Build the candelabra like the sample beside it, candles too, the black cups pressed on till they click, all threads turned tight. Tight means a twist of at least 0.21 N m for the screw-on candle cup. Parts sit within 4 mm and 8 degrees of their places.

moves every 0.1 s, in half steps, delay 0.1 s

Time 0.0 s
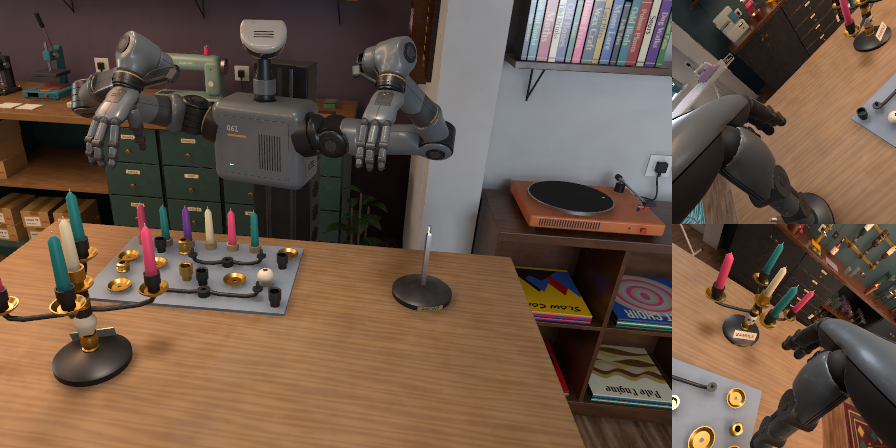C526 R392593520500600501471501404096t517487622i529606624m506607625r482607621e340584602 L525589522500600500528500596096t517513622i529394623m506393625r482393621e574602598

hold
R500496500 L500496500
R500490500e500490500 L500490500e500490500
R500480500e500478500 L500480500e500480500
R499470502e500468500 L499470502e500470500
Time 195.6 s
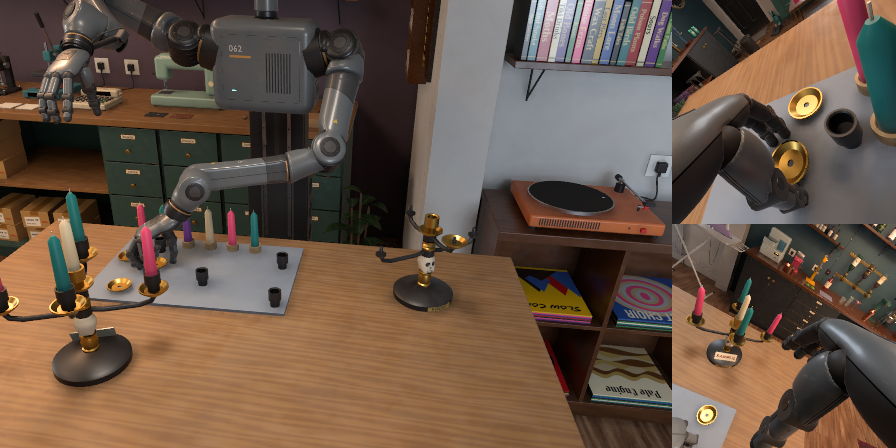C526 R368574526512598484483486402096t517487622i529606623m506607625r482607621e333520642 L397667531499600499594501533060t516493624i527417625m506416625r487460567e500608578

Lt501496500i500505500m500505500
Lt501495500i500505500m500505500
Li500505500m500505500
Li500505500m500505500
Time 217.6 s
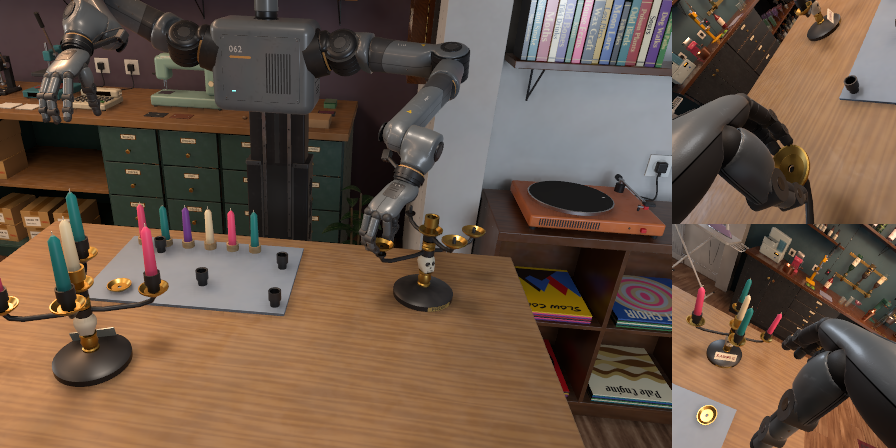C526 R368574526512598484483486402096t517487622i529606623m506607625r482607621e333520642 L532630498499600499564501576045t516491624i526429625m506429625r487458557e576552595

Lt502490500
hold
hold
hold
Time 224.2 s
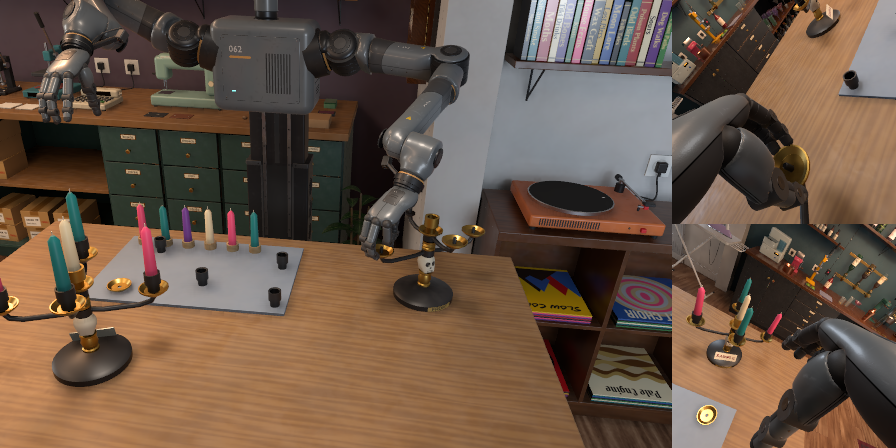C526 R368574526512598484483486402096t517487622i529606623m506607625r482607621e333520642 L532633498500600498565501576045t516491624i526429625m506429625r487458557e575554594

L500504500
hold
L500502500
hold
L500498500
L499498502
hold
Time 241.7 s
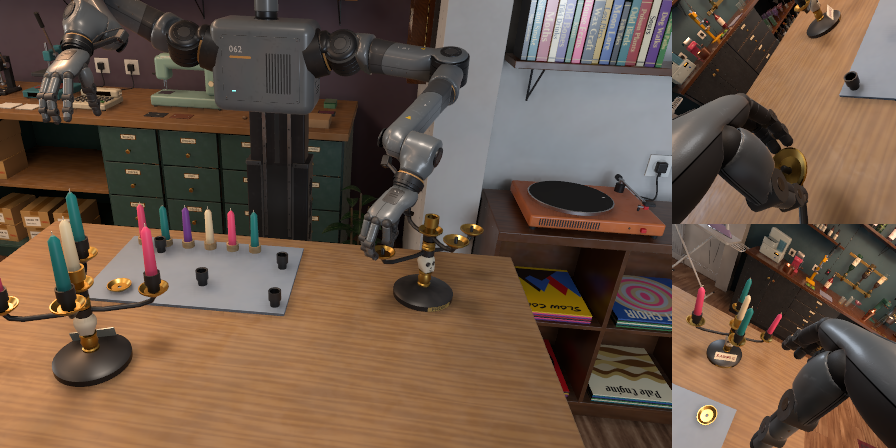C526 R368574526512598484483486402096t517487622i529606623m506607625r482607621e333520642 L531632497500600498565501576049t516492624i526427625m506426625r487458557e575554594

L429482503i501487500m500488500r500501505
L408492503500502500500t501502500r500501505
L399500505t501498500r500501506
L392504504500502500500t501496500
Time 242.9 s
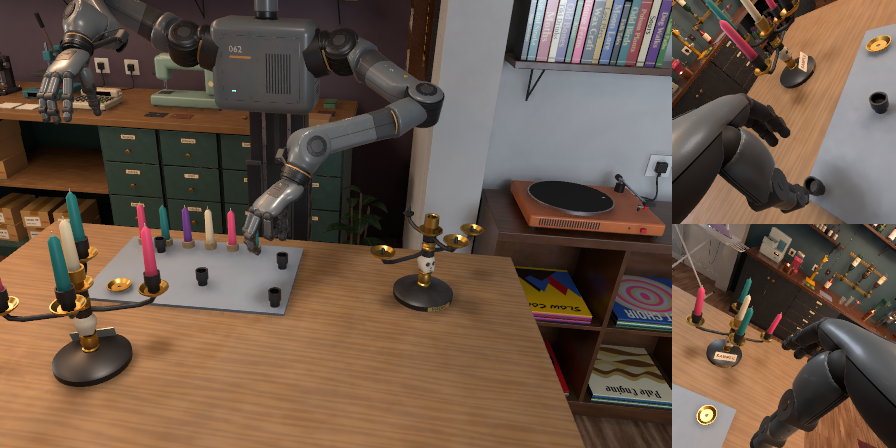C526 R368574526511598484483486402096t517487622i529606623m506607625r482607621e333520642 L466633499500600499567501574062t517493624i527414625m506414625r487460567e554576572

L396514506499504502500
L396516506
L396516506
L397516504500502500500
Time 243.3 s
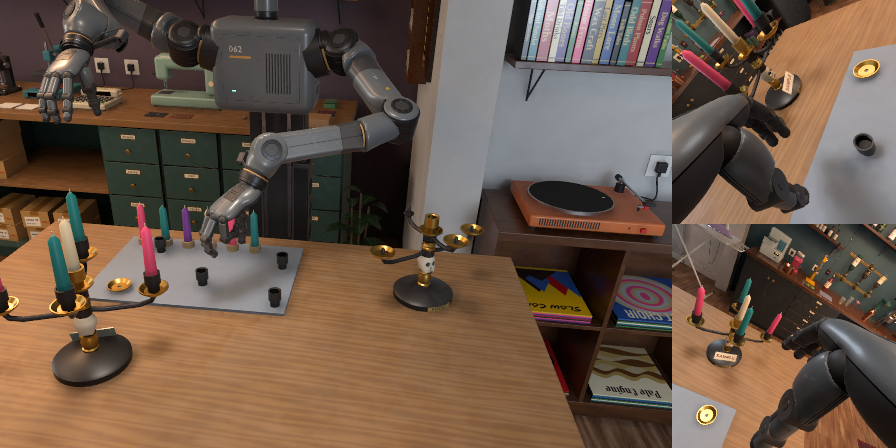C526 R368574526511598484483486402096t517487622i529606623m506607625r482607621e333520642 L444637500499600499568501573062t517493624i527414625m506414625r487460567e538583564

L397518504
L396520506
L396522506497502501500e408510484
L397522504e407504488
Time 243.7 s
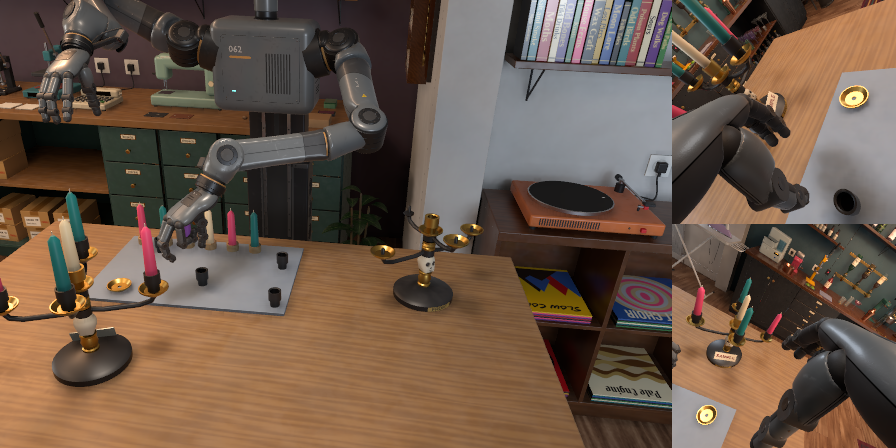C526 R368574526511598484483486402096t517487622i529606623m506607625r482607621e333520642 L424641501499600499569501572062t517493624i527414625m506414625r487460567e523586561

L399524505500502500500
L401528505
L403530504499502502500
L414534504
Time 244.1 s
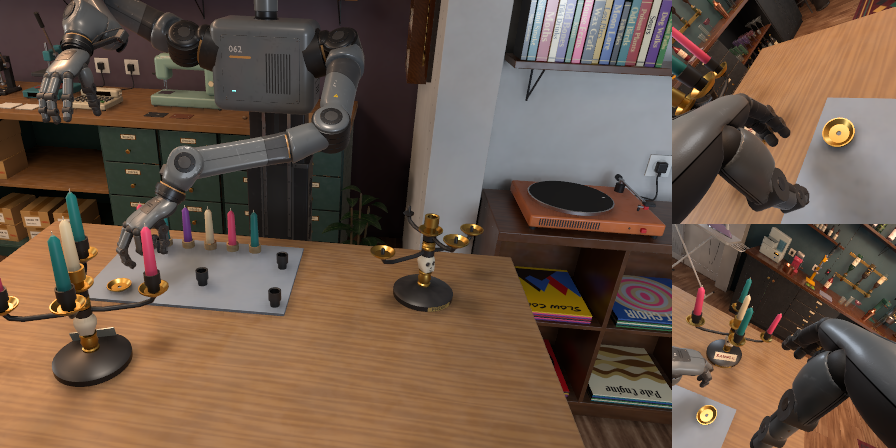C526 R368574526511598484483486402096t517487622i529606623m506607625r482607621e333520642 L402646501500600499570501571062t517493624i527414625m506414625r487460567e502587559

L430536505
L454536503
L477532500e460492511
L492518499
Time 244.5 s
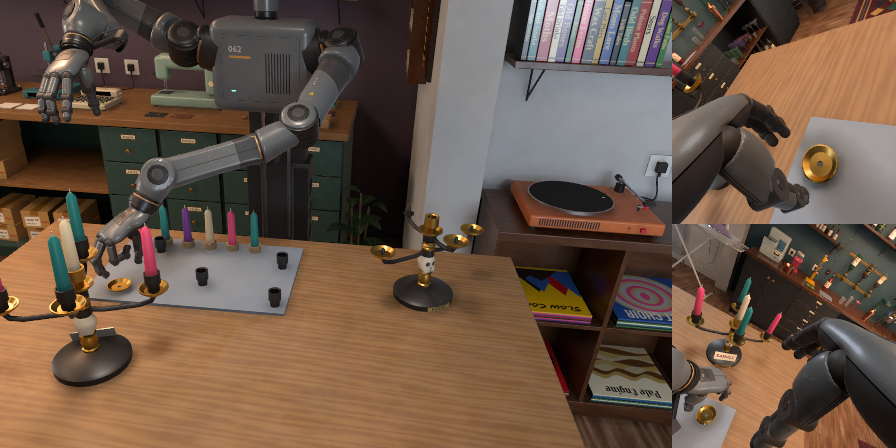C526 R368574526512598484483486402096t517487622i529606623m506607625r482607621e333520642 L388654502499600499571501571062t517493624i527414625m506414625r487460567e483587564

L499504497
hold
L502500501500502500500
L500500500
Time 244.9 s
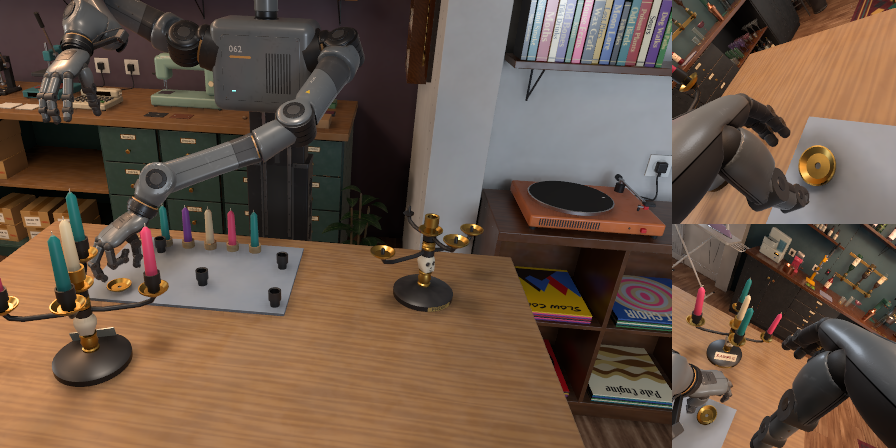C526 R368574526512598484483486402096t517487622i529606623m506607625r482607621e333520642 L388655502499600499571502571062t517493624i527414625m506414625r487460567e481586565

L500500500500500500500
L500504500
L496520505e487500506
L488538509e472498513
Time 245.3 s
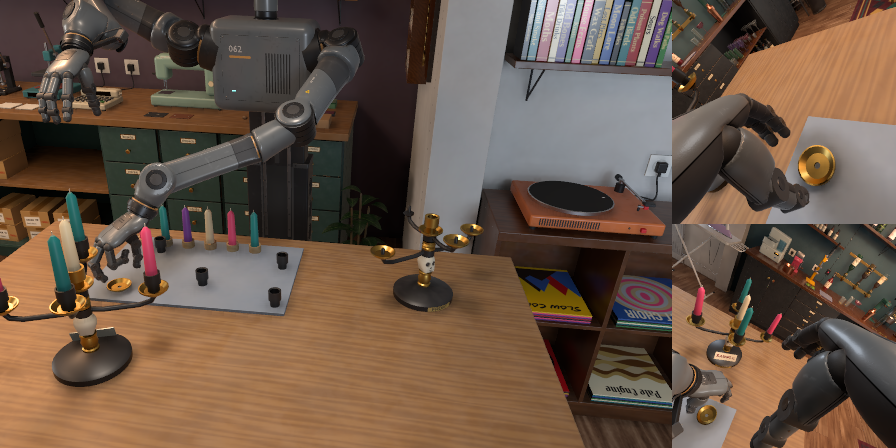C526 R368574526512598484483486402096t517487622i529606623m506607625r482607621e333520642 L388656502499600499571502570062t517493624i527414625m506414625r487460567e481586565

L485544512e464498519
L485544512e460498522
L490536509e464500523
L494526506e469502521
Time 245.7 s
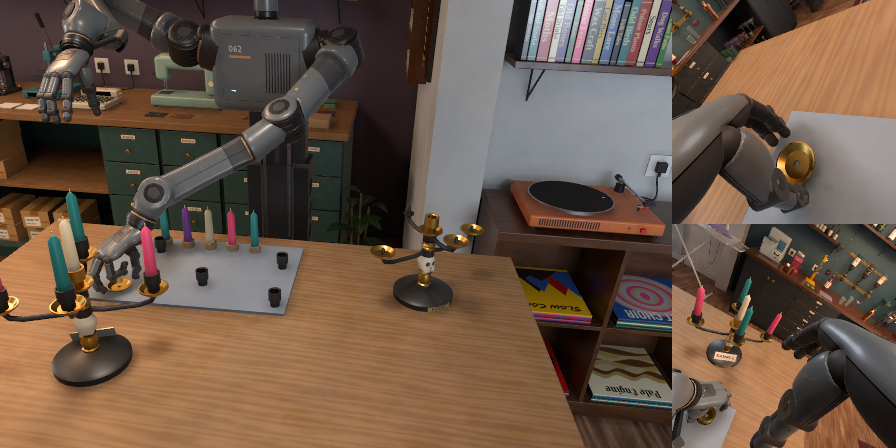C526 R368574526512598484483486402096t517487622i529606623m506607625r482607621e333520642 L385666504499600499571502570062t517493624i527414625m506414625r487460567e472585570

hold
L501510503
hold
L500510500m500500499
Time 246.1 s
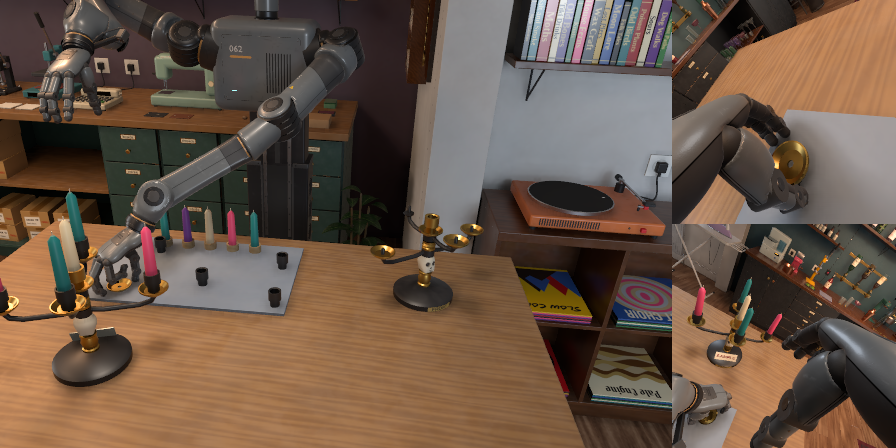C526 R369573526511598484483486402096t517487622i529606623m506607625r482607621e333520642 L384666504499600499571502570062t516493623i527414625m506413625r487460567e470585571

hold
hold
Lt501496500i500502499m500503500
Lt501494501i500504500m500505501
Lt501494500i500505500
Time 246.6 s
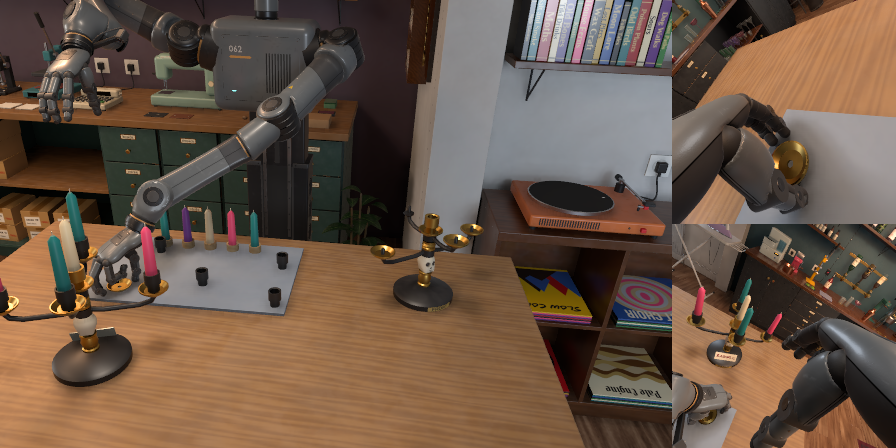C526 R368574526512598484483486402096t517487622i529606623m506607625r482607621e333520642 L384666504499600499571501570061t516493623i527415625m506414624r487460567e469585571

Li499505500m500505500
Lt501495500i500505500m500505500
Lt501494500i500505500m500505500
Li500505500m500505500
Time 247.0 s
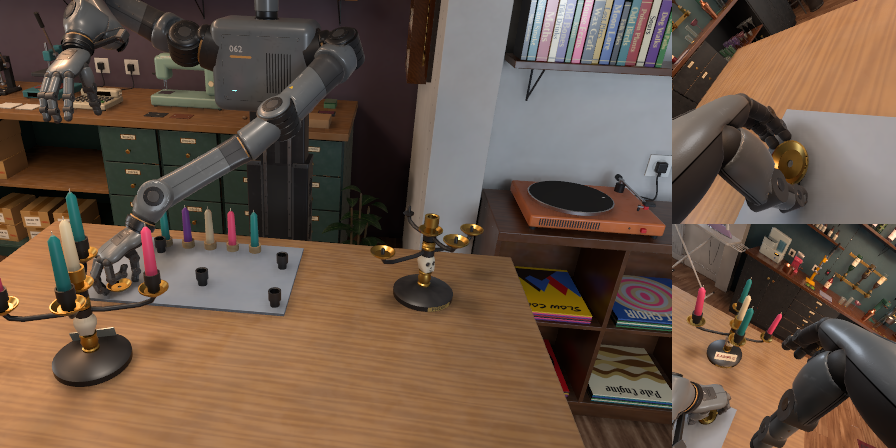C526 R368573526511598484483486402096t517487622i529606623m506607625r482607621e333520642 L384666505499600499571501570055t516492623i526421625m506420625r487460567e469585571

Li500505500m500505500
Li500505500m500505500
Lt501493500i500505500m500505500
Li500505500m500505500
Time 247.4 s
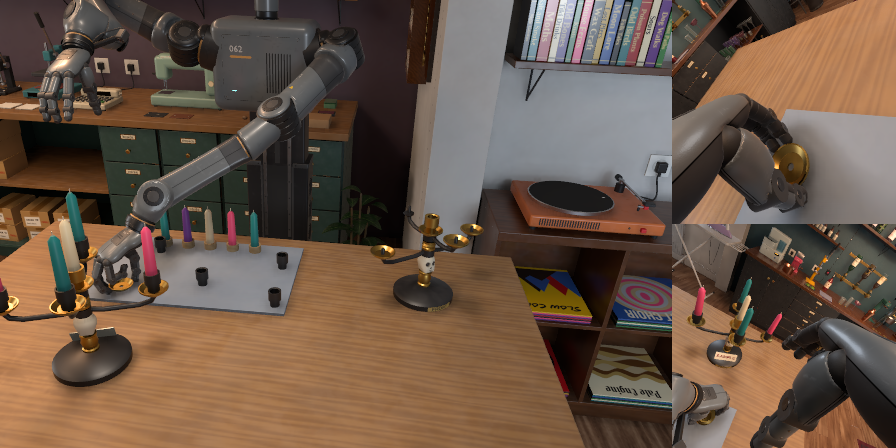C526 R369573526511598484483486402096t517487622i529606623m506607625r482607621e333520642 L384666505499600499571501570048t516492623i526427625m506425625r487460567e469585571

Lt501497500i500501500m500501500
Lt501492500i500502499m500501499r500500499
Lt501490500i500502499m500502499r500500497
L502506501
L501490498t501490500i500503500m500503500r500500497
L505470498i500504500r500500497e542480460
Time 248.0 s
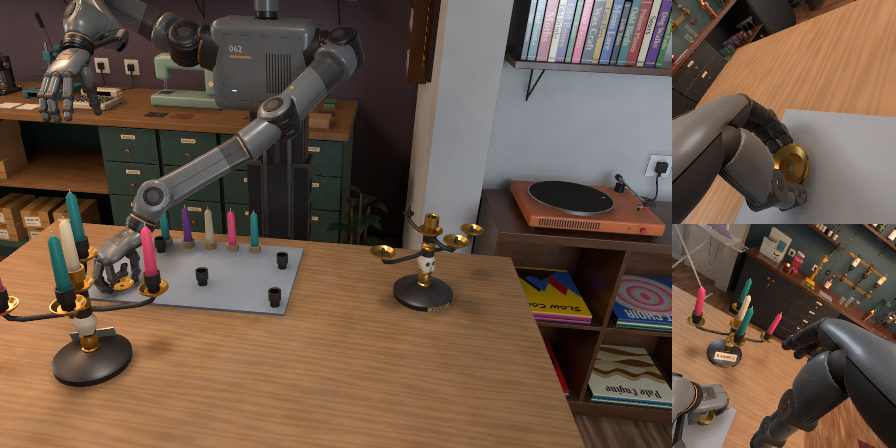C526 R368574526512598484483486402096t517487622i529606623m506607625r482607621e333520642 L384666505499600499571501570046t516490623i526428625m506426625r487460564e471585570

L528448499499504502500m500504499r500500497
L556438505500510500500r500500497
L578434508500516500500
L592438509500520500500r500499497
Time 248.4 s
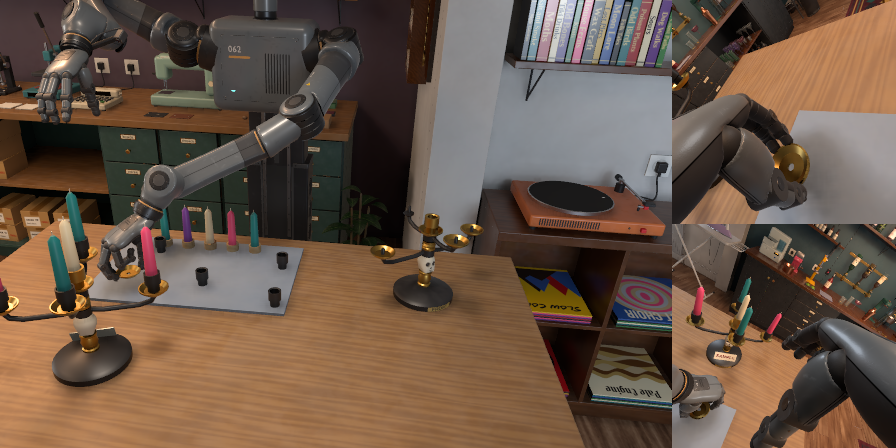C526 R368574526512598484483486402096t517487622i529606623m506607625r482607621e333520642 L392656505499600499574502567046t516490624i526428625m506426625r487460560e485580560

L599444509500520500500
L600452510502522501500
L600456510502522501500
L602458511501522498500
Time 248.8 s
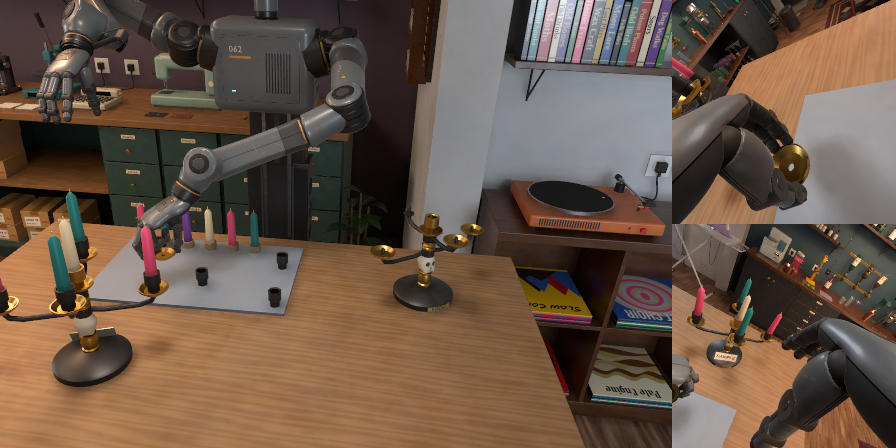C526 R368574526512598484483486402096t517487622i529606623m506607625r482607621e333520642 L413645507498600499583502555046t516490624i526428625m506426625r487459558e511572553

L604460511501524498500
L606462512501526498500
L604464511502526501500e581428518
L605464509502526501500
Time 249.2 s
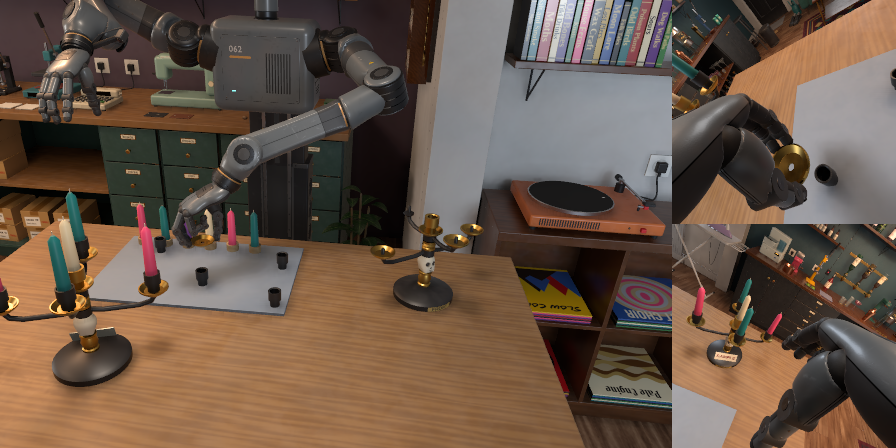C526 R368574526512598484483486402096t517487622i529606623m506607625r482607621e333520642 L435637510499600499592502540046t516490624i526428625m506426625r487459558e533561554

L607464510501524498500
L606466512501526498500
L606468512501526498500
L604468511500526500500
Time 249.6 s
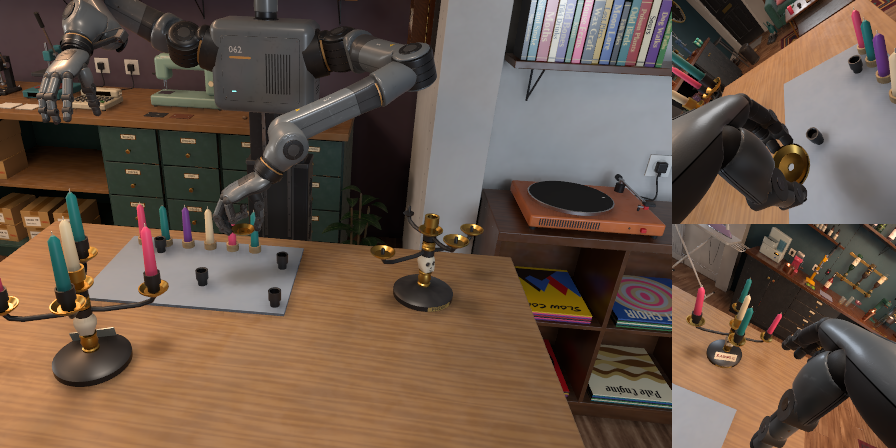C526 R368574526512598484483486402096t517487622i529606623m506607625r482607621e333520642 L458630512499600499597501523046t516490624i526428625m506426625r487459558e549549561

L606470512500526500500
L606470512501528498500e548480549
L606472512503528499500
L607472510502526501500
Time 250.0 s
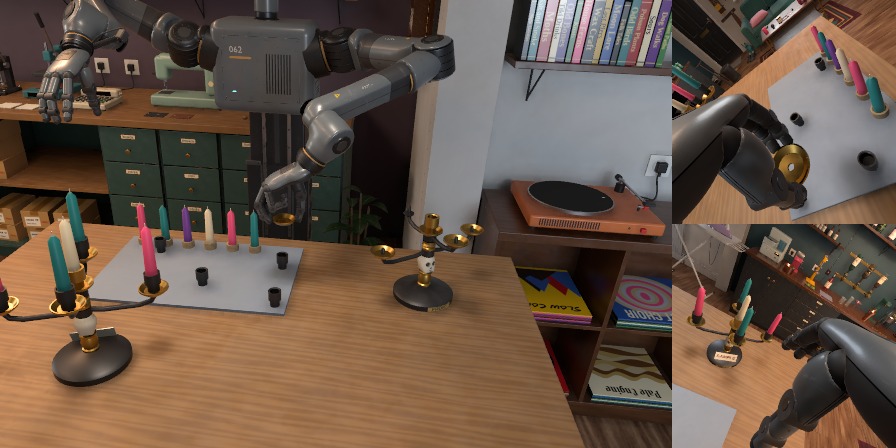C526 R368574526512598484483486402096t517487622i529606623m506607625r482607621e333520642 L481624515499600499600501504046t516490624i526428625m506426625r487459558e561545572

L607474510500526500500
L609474511501526498500
L608476513501524498500e522482535
L608476513500524500500e518478534
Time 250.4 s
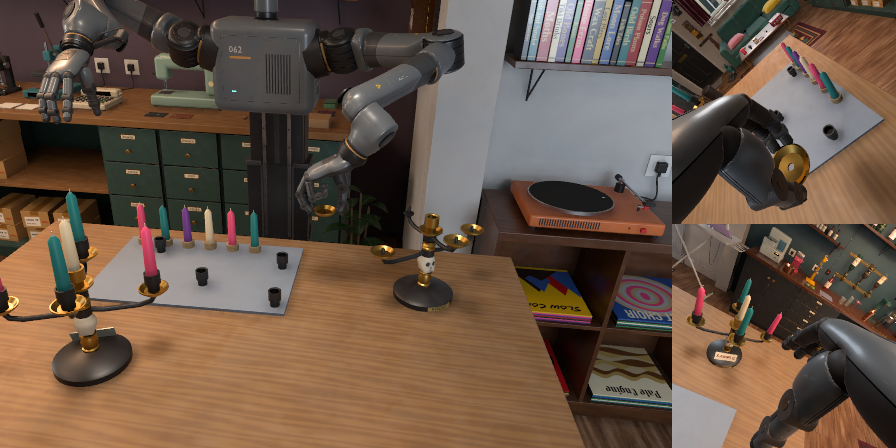C526 R368574526512598484483486402096t517487622i529606623m506607625r482607621e333520642 L504619518500600500599500486046t516490624i526428625m506426625r487459558e568543582

L608478513500524500500
L608480513500522500500
L609484515500522500500
L607488516501520498500
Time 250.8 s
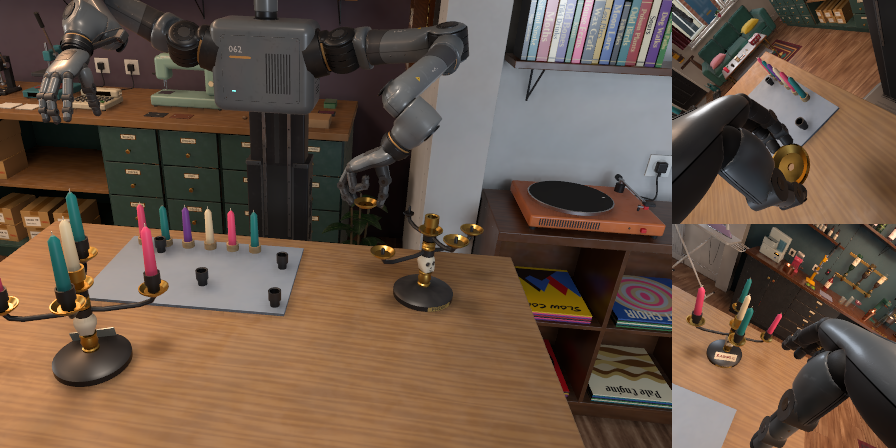C526 R368574526512598484483486402096t517487622i529606623m506607625r482607621e333520642 L527615522499600500596501471046t516490624i526428625m506426625r487459558e572539589

L596494517501518498500
L581502516500516500500
L559510514500510500500
L536516513500506500500
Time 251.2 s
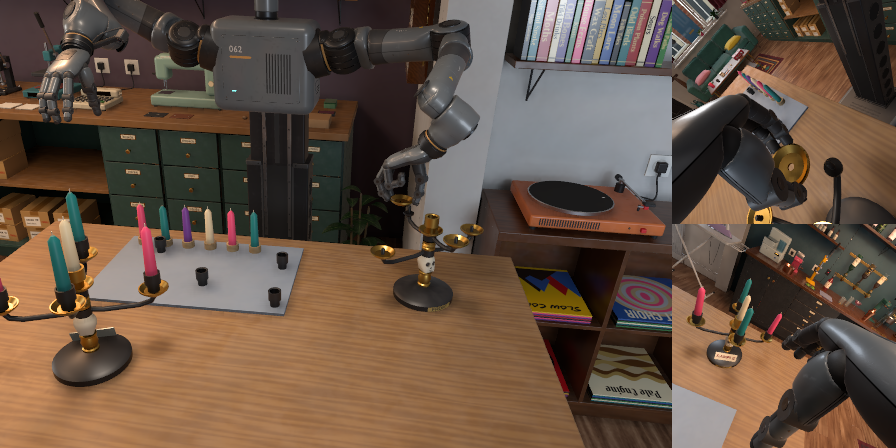C526 R368574526512598484483486402096t517487622i529606623m506607625r482607621e333520642 L546614526499600500591501459046t516490624i526428625m506426625r487459558e574538594

L518512509501504498500
hold
hold
hold
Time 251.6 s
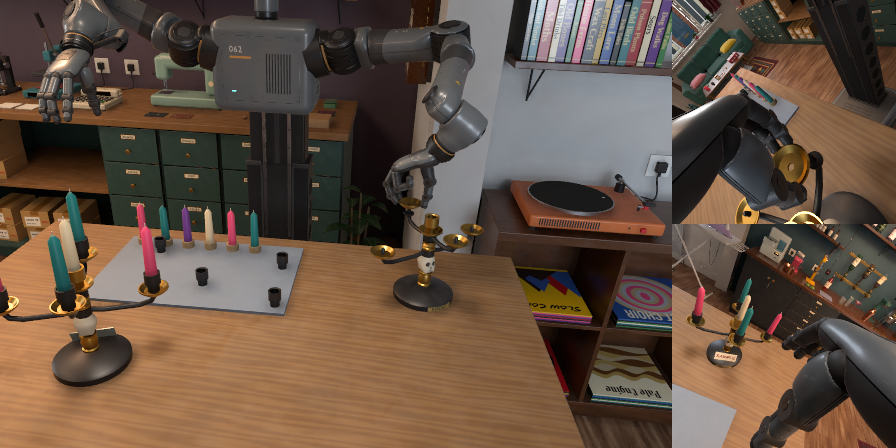C526 R368574526512598484483486402096t517487622i529606623m506607625r482607621e333520642 L550616527500600500590500457046t516490624i526428625m506426625r487459558e574539594

hold
hold
L501500504
L501500509
L502500511502500501500
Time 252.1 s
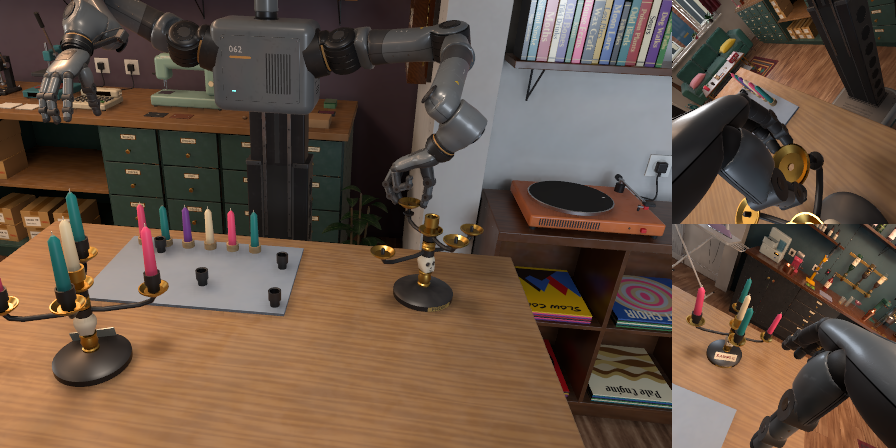C526 R368574526512598484483486402096t517487622i529606623m506607625r482607621e333520642 L549616527500600500590500457046t516490624i526428625m506426625r487459558e574539595

L502502511
L500502511
L500502511502500501500
L500502511
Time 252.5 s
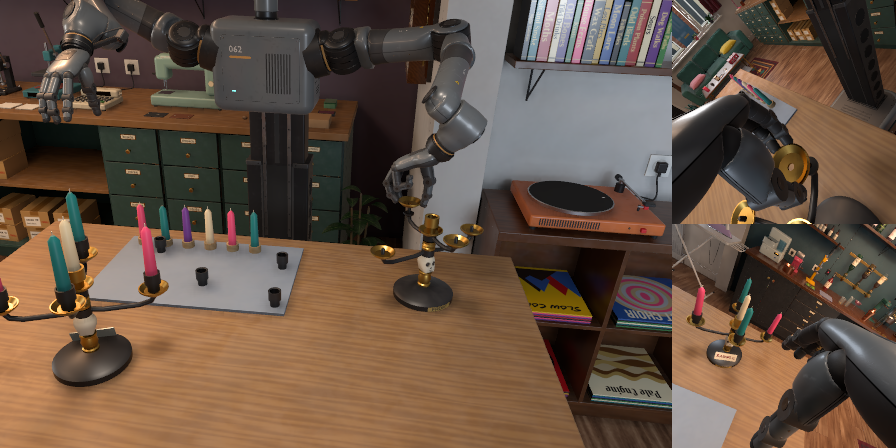C526 R368574526512598484483486402096t517487622i529606623m506607625r482607621e333520642 L550617530500600501590501457046t516490624i526428625m506426625r487459558e575538596

L503502510
L501502509503500499500
L501504509
L500508506
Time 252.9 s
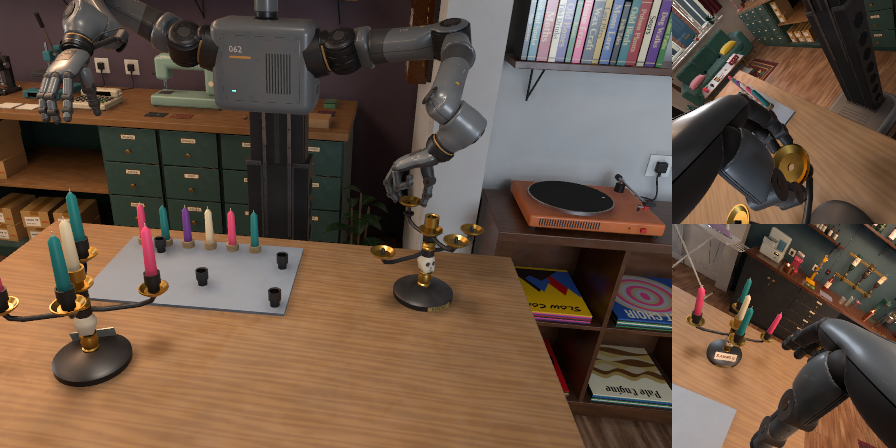C526 R368574526512598484483486402096t517487622i529606623m506607625r482607621e333520642 L550618532500600503590501457046t516490624i526428625m506426625r487459558e575538597

L501508503
L500508500
L500506500
L500504500
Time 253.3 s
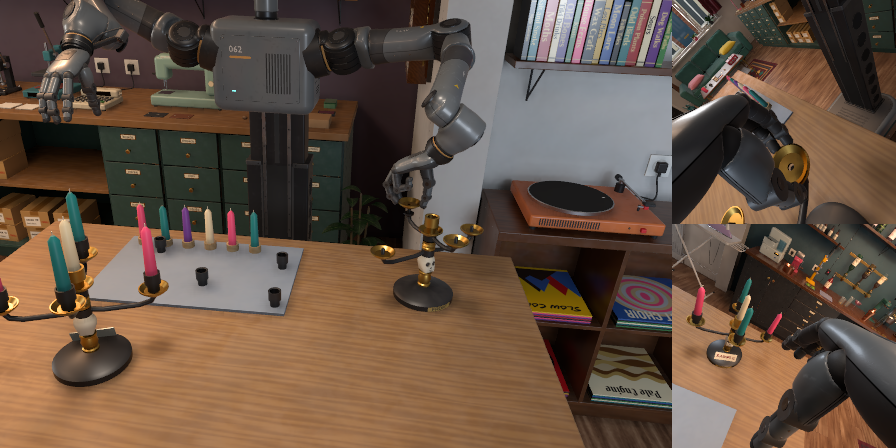C526 R368574526512598484483486402096t517487622i529606623m506607625r482607621e333520642 L550619532500600503590501457046t516490624i526428625m506426625r487459558e575538597

L500504500
L500506500
L500508500
L500510500
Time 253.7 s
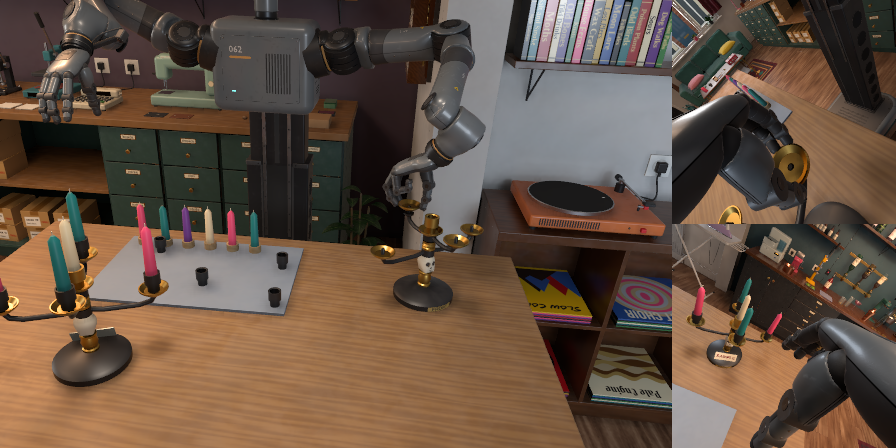C526 R368574526512598484483486402096t517487622i529606623m506607625r482607621e333520642 L550620532500600503590501457046t516490624i526428625m506426625r487459558e575539597

L500510500
L500510500
L500508500
hold
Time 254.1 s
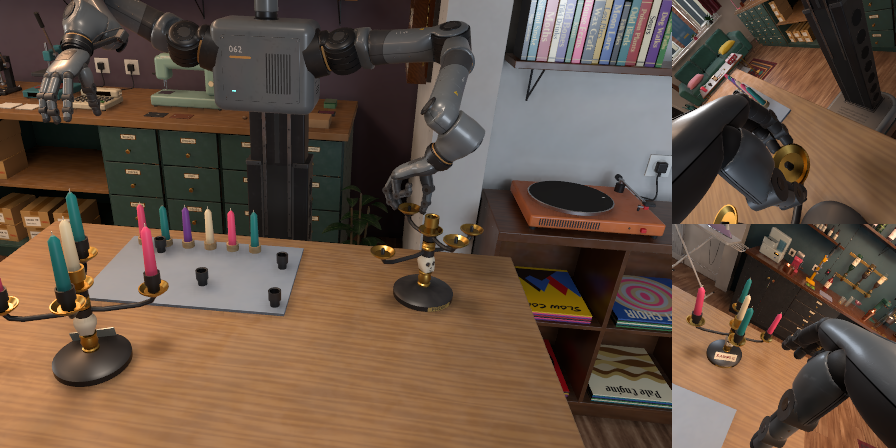C526 R368574526512598484483486402096t517487622i529606623m506607625r482607621e333520642 L550623532500600503590501457046t516490624i526428625m506426625r487459558e575540596

hold
L499500502
hold
L500502500t500494500i500504499m500503499r500499500
Lt500498500i500501500m500501500
Lt500501500i500499500m500499500r500501500
Lt500501500i500498500m500499500r500501500
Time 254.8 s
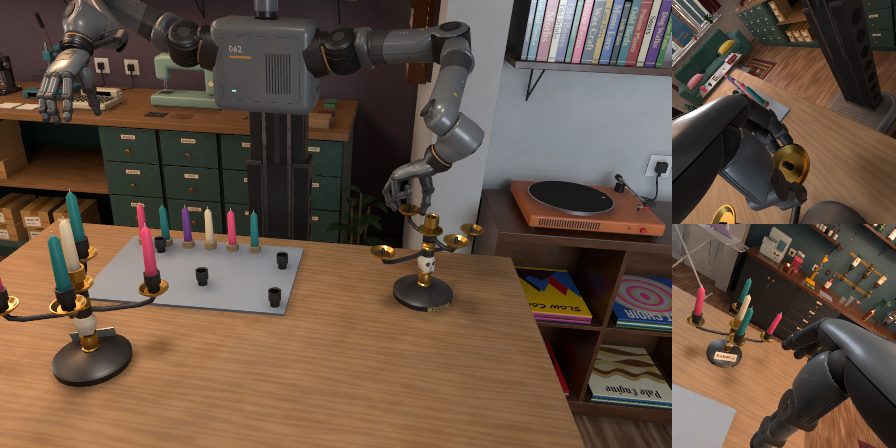C526 R368574526512598484483486402096t517487622i529606623m506607625r482607621e333520642 L550623533500600503590501457047t516490624i526428625m506426625r487458558e575540596

L498498499t500502500i500498500m500498500
L495484496t500502500i500497500m500497500
L486472491500498500500t500505500i501493500m500493500r500500501e497486501
L461480478500488500500t501503500i501490500m500492500r500501505e494490492
L438498465500478500500t501500500i501493500r500501506
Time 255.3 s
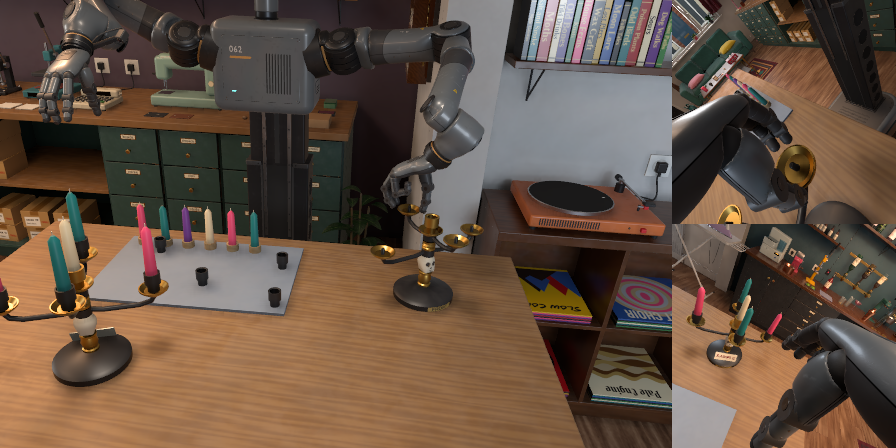C526 R368573526511598484483486402096t517487622i529606623m506607625r482607621e333520642 L548620531500600503591501459057t516495624i526421625m506420625r487459558e575538595

L424514456500470500500t501496500m500498500r500501506
L421522453500464500500t500495500r500500504
L425526454498462499500
L428526458497462501500
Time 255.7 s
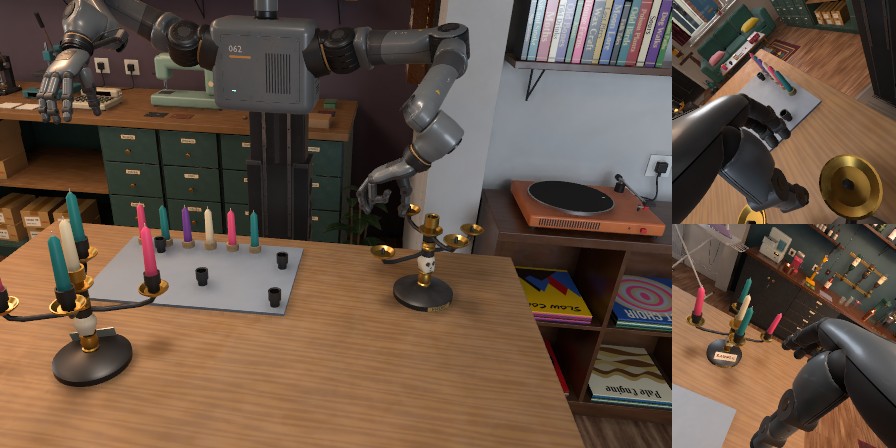C526 R368574526512598484483486402096t517487622i529606623m506607625r482607621e333520642 L534622523500600503597501478059t517492624i527416625m506416625r487460565e573541591

L430528463497462501500r500500501
L432528463498462499500
L433528462498462499500e485510471
L434530460498462499500e483510471
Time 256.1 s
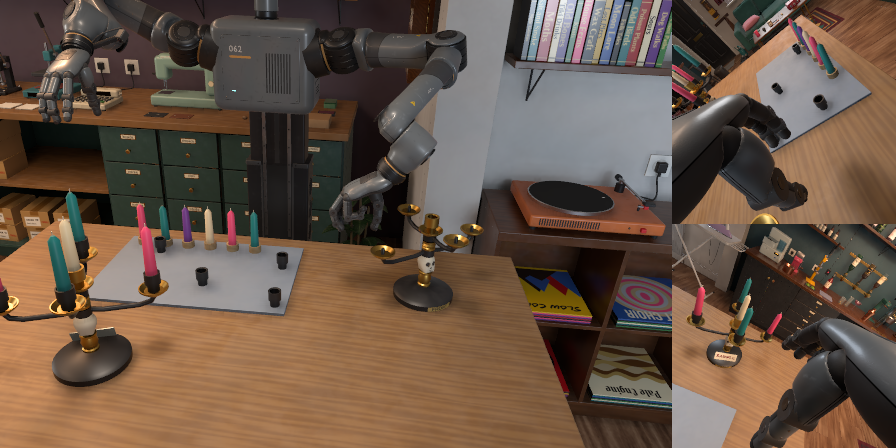C526 R368574526512598484483486402096t517487622i529606623m506607625r482607621e333520642 L517629512500600502600500509057t516490624i527416625m506416625r487460566e570545584

L436532460498462499500e480512467
L435532462498462499500e476506466
L433532462498462499500
L434534460498462499500
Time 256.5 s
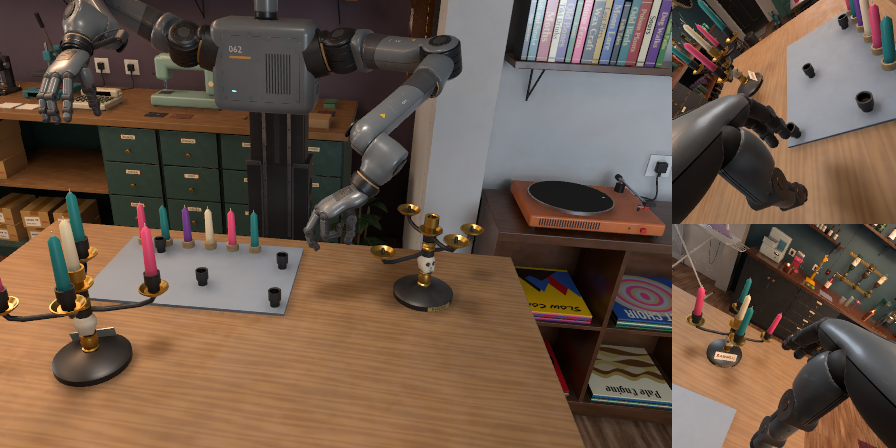C526 R368574526512598484483486402096t517487622i529606623m506607625r482607621e333521642 L503636504500600501593500536057t516490624i527416625m506416625r487460567e564547576

L432538459498462499500
L429538456498462499500
L434538460498466499500
L440536466498472499500
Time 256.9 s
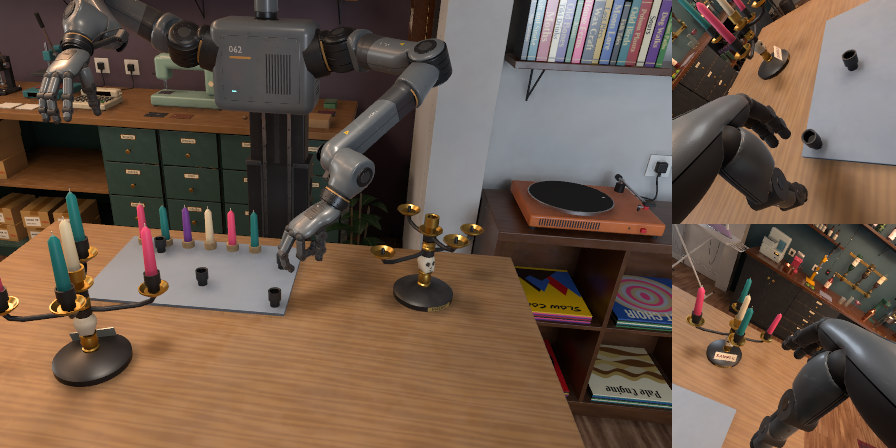C526 R368574526511598484483486402096t517487622i529606623m506607625r482607621e333520642 L490643496500600501582499558057t516490624i527416625m506416625r487460567e557548568

L456532474498480499500
L472526482497486501500
L487516489
L497506497498498499500
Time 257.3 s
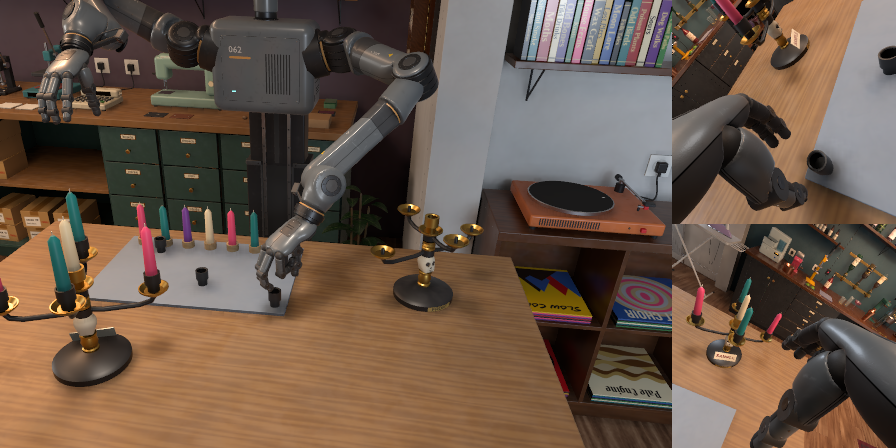C526 R368574526512598484483486402096t517487622i529606623m506607625r482607621e333520642 L479650490500600501571500570057t516490624i527416625m506416625r487460567e549557562

hold
hold
L495516507t500497500i500502500m500503500
L492532512t500495500i500504500m500505500
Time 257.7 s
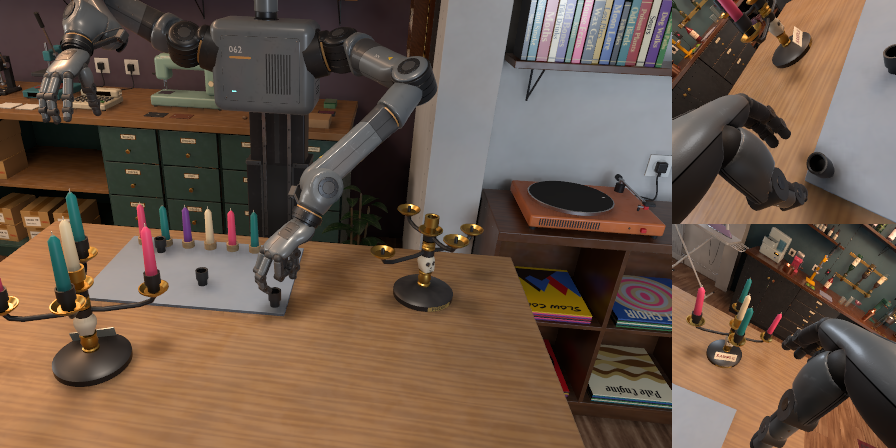C526 R368574526512598484483486402096t517487622i529606623m506607625r482607621e333520642 L479650489500600500571500571057t516490624i527416625m506417625r487460567e549558563

L491538514m500505500
L489534513t500496500i500505500m500505500
L491530514t500496500i500505500m500505500
L495524509t500496500i499506500m500505500
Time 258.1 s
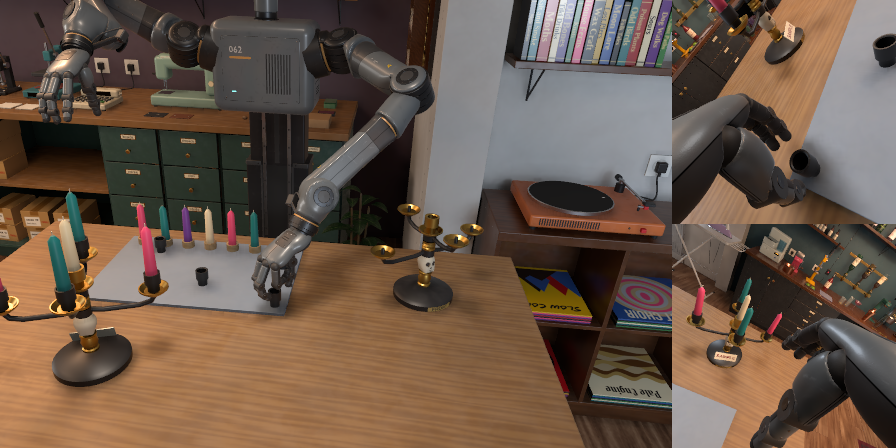C526 R368574526512598484483486402096t517487622i529606623m506607625r482607621e333520642 L477657492500600500571500570047t517485624i526421625m506422625r487460567e549563563

L496518505t500496500i499506500m500505500
L497514503t500496500i499506500m500506500
Lt500496500i499507500m500506500
Lt500496500i499507500m500506500
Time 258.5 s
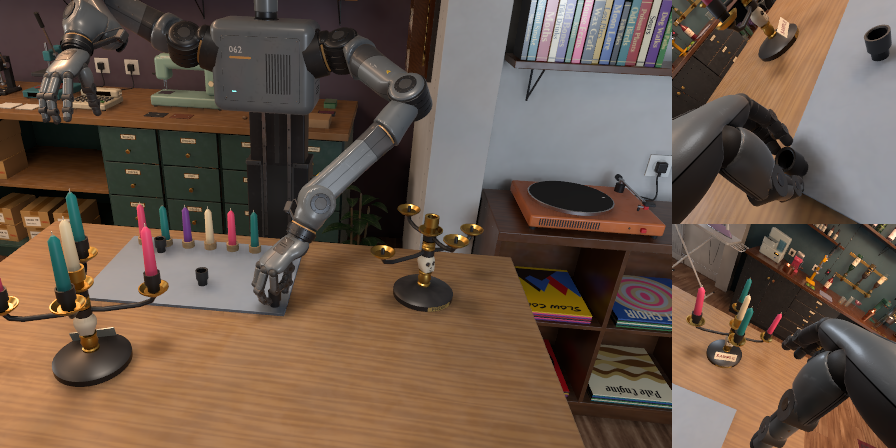C526 R368574526512598484483486402096t517487622i529606623m506607625r482607621e333520642 L476662493500600500571500570035t517481624i526428625m506429625r487460567e548567564

Lt500496500i499507500m500506500
Lt500495500i499507500m500506500
Lt500495500i500503500m500506500
Lt501500500m500506500
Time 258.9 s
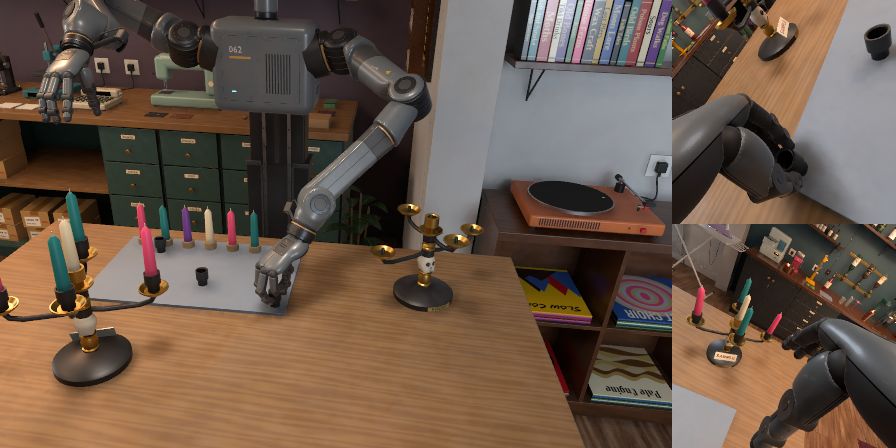C526 R368574526512598484483486402096t517487622i529606623m506607625r482607621e333520642 L476662493500600500571500570023t516477624i525436626m506438625r487460567e548567564

Lt501497500i500505499m500501500
Lt501491498i499508498m500503498r500500499
Lt501484496i499509497m500504497r500500497
Lt501480495i499511497m500507497
